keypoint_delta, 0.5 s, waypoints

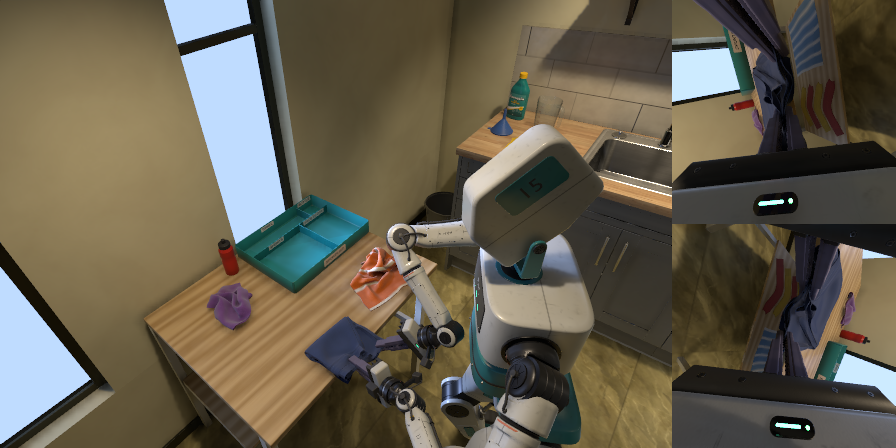R 67 1122 783, -72 62 32, -56 -79 26, 5. L -21 1122 726, -55 38 74, 24 92 -30, 9. Base. Camera 1132, -4 62 79, 100 7 0

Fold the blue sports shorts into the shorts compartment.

R492469508498497502503504500 L493467509502511492501520491 B500500500
